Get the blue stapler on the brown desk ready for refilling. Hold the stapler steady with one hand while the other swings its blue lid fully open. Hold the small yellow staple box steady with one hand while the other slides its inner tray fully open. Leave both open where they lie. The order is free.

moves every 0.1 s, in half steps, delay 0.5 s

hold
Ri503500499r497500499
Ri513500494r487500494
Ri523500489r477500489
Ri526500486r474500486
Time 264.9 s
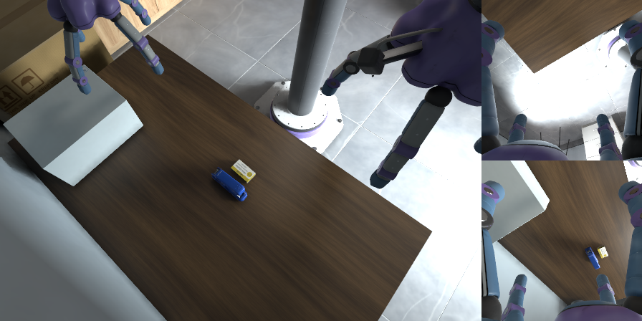C565 R424615372500600500588500453195t500390679i609500679m500609679r391500679 L552587308500600500412500547195t500610679i610500679m500390679r390500679

Ri522500486r478500486
Ri515500488r485500488
Ri509500492r491500492
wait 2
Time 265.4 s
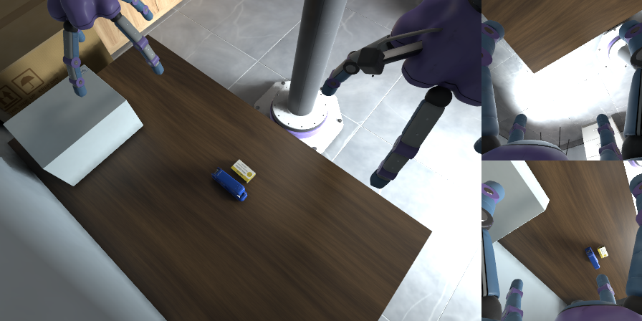C565 R424615372500600500588500453195t500390679i630500670m500609679r370500670 L552587308500600500412500547195t500610679i610500679m500390679r390500679

Li503500499r497500499
Li513500495r487500495
Li523500489r477500489
Li529500483r471500483
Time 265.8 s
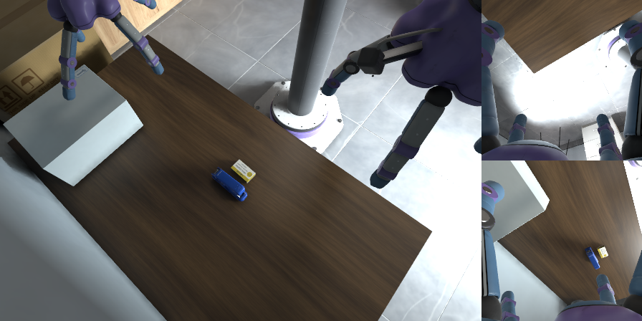C565 R424615372500600500588500453195t500390679i645500658m500609679r355500658 L552587308500600500412500547195t500610679i610500679m500390679r390500679

Li523500484r477500484
Li514500489r486500489
Li507500494r493500494
hold
Rt500501500m500499500 Lt500499500m500501500
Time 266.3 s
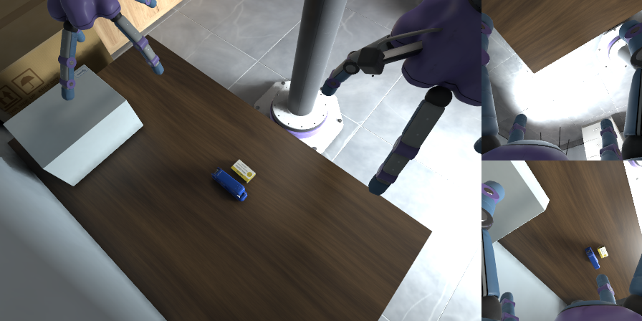C565 R424615372500600500588500453195t500390679i645500658m500609679r355500658 L552587308500600500412500547195t500610679i631500669m500390679r369500669

R502510501495500496500t500512500m500488500 Lt500488500m500512500
R506524500489500489500t500512500 Lm500512500
R512534498487500484500t500511500m500489500 Lt500489500m500511500
R515538491485500485500t500506499m500490499 Lt500494500m500511500
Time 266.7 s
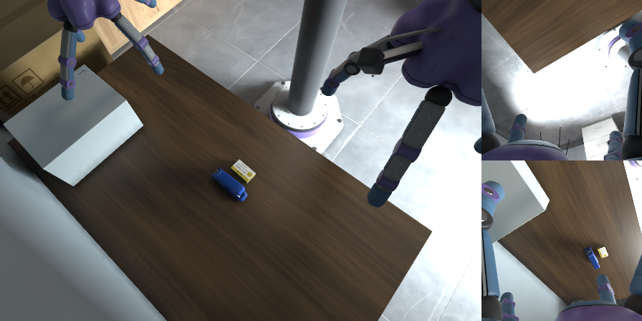C565 R424615372500600500588500453195t500390679i645500658m500609679r355500658 L552587308500600500412500547195t500610679i645500658m500390679r355500658

R518540484484498487500t500505500m500489500 Lt500495500m500511500
R517542481486498488500t500505500m500489500 Lt500495500m500511500
R515542480486498488500t500507500m500488500 Lt500494500m500511500
R523554475482500486500t500508500m500489500 L503520488499496508500t500493500m500511500
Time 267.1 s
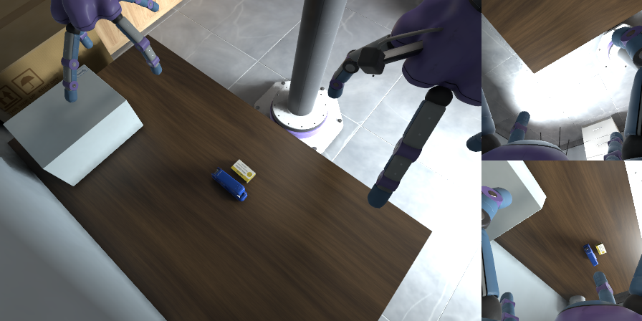C565 R425619372507600494588491454175t500403679i645500658m500597679r355500658 L552587308500600500412500547175t500598679i646500658m500402679r354500658

R533572466478502484500t500508500m500489500 L505548472499492519500t500492500m500511500
R540574460479504487500t500508500m500488500 L513568462498490525500t500492500m500511500
R545566460480506492500t500508500m500488500 L513566462497488527500t500492500m500512500
R546556463483506495500t500508500m500488500 L508566464497488527500t500492500m500512500
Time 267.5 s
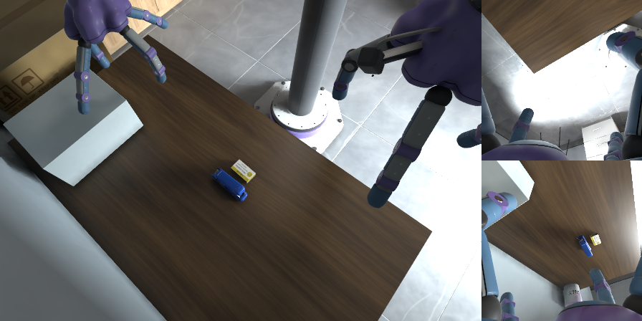C565 R429628368517597484587478457155t500410679i645500658m500584679r355500657 L552587308500600500412500547156t500591679i646500658m500415679r354500658

R545548465487506499500t500508500m500488500 L510562465496490526500t500492500m500512500
R543540464493508501500t500508500m500488500 L510560470494490524500t500492500m500512500
R542536466497508503500t500511500m500488500 L510556472495490522500t500492500m500512500
R545530465500508506500t500512500m500495500 L510556472495490522500t500489500m500512500
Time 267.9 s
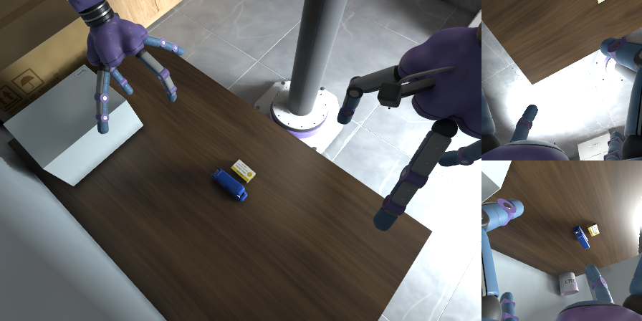C565 R437642360526592470583463459130t500420679i645500657m500570679r355500657 L553599302484599499410486541132t500581679i646500658m500429679r354500658

R548524463503508508500t500512500m500495500 L510556472494490524500t500488500m500513500
R548520462508508508500t500512500m500498500 L511556474494488524500t500488500m500513500
R551518461510510508500t500502500m500495499 L510558476493488523500t500487500m500513500
R554512459512510512500t500510497i497500503m500483495r503500503 L510562476493488523500t500487500m500513500
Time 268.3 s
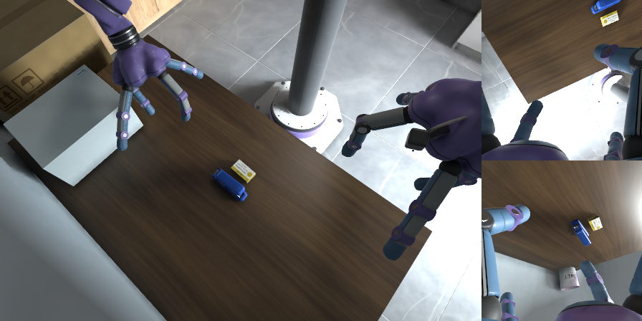C565 R447651353525590463581460458106t500430679i645500657m500556679r355500657 L554612295467594494411471534108t500571679i646500658m500443679r354500658

R558506459514510514500t500503499i501500500m500496499r499500500 L510564476494488526500t500487500m500513500
R561510458517510516500t500511498i497500503m500489497r503500503 L511568474493486527500t500487499m500513499
R565524458520510515500t500500502i501500499m500510503r499500499 L513578473490482530500t500487499m500514499
R570540462522510514500 L515588474489478532500t500487500m500513500
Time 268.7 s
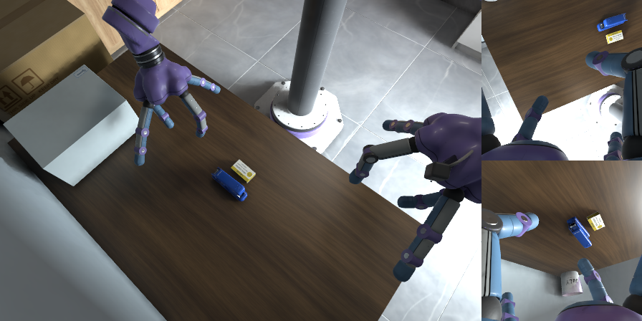C565 R457656344519592466580466451088t500444679i645500657m500552679r355500657 L556623289453587488414457528078t500556679i646500658m500458679r354500658

R570558466524512510500i502500498r498500498 L516592476488476534500t500488500m500505500
R568570472523512507500 L512590481486476533500t500488500m500506500
R560576480522512505500m500501500 L511584485488474530500t500488500
R551570487517510505500 L509572489490474524500t500498499m500505498
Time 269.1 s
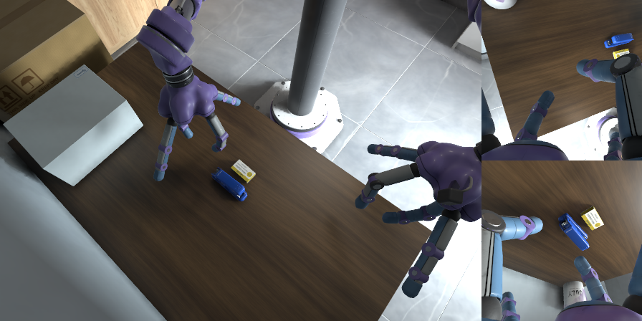C565 R470659336508597476579479443070t500452677i644500659m500542677r356500659 L558638284438576478421443522047t500539679i646500658m500473679r354500658

R541560491513508505500 L509556493492478518500t500491495i495500504m500516491r505500504
R530544495509504504500 L506540496495484513500t500498499i500500499m500502499r500500499
R513522499504502502500 L503520499t500491497i497500503m500510495r503500503
Lt500486494i494500505m500516490r506500505
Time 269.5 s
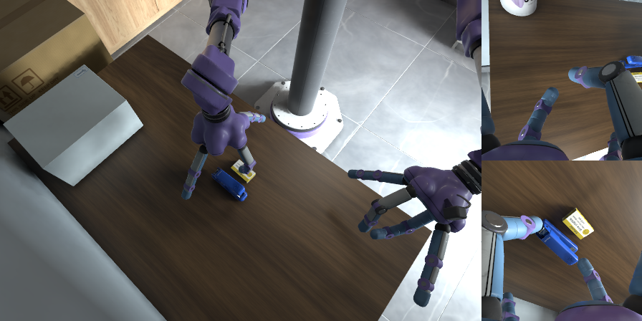C565 R484673330502600493575493434083t500449679i646500658m500552679r354500657 L560656279428558461433427515023t500524679i646500658m500481679r354500658

Lt500482489m500523483
Lt500506504i503500497m500488506r497500497
R500502500 Lt500507505
R499506502 Lt500507505m500486508
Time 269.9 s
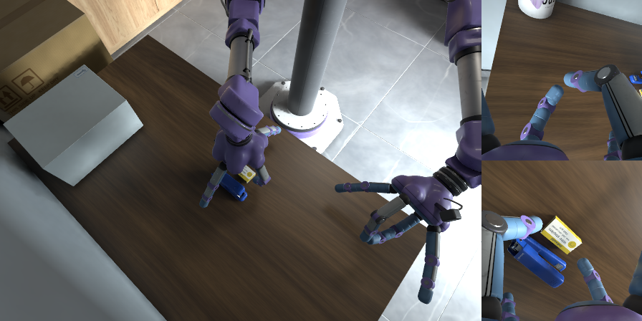C565 R491683329500600500572500431083t500449679i646500657m500552679r354500657 L562664277428549451439421510009t500518677i644500659m500489675r356500659

R498510504 Lt500502502
R498512504
R498512504
R499510502
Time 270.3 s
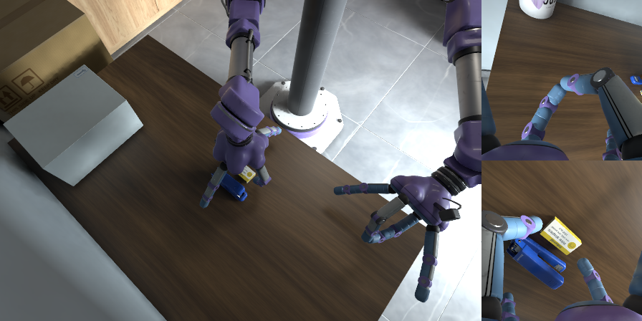C565 R491683329500600500572500431083t500449679i646500657m500552679r354500657 L561664277428549451439421510007t500516677i643500660m500489675r357500660

R500510500
R500510500
R500510500
R500510500
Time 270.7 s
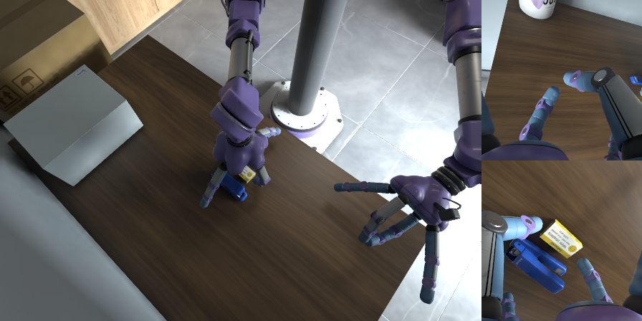C565 R490685330500600500572500431083t500449679i646500657m500552679r354500657 L561664277428549451439421510016t500518679i646500658m500482679r354500658

R500510500
R500510500
R500500500
hold
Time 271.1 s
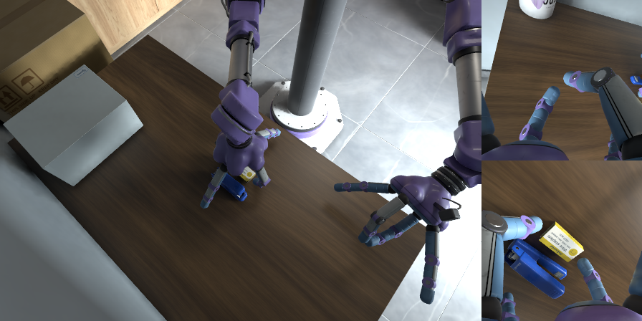C565 R490687330500600500572500431083t500449679i646500657m500552679r354500657 L561664277428549451439421510016t500518679i646500658m500482679r354500658

hold
hold
hold
hold
hold
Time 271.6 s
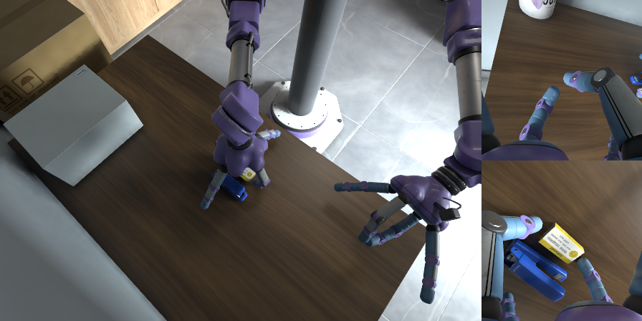C565 R490688330500600500572500431083t500448679i646500657m500551679r354500657 L561664277428549451439421510016t500518679i646500658m500482679r354500658

R500498500t500507500m500494500
Rt500513500m500488500
Rt500513500m500488500
Rt500502499m500497499
Rt500505498i497500502m500493498r503500502
Rt500508497i493500506m500489496r507500506
Rt500510497i492500506m500487496r508500506
Ri492500506r508500506
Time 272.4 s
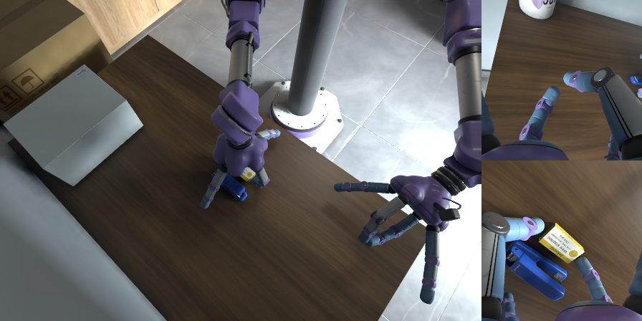C565 R490687330500600500572500431067t500457679i646500657m500544679r354500657 L561664277428549451439421510016t500518679i646500658m500482679r354500658

Ri492500506r508500506
Ri492500505r508500505
Ri492500505r508500505
R502498501i492500505r508500505
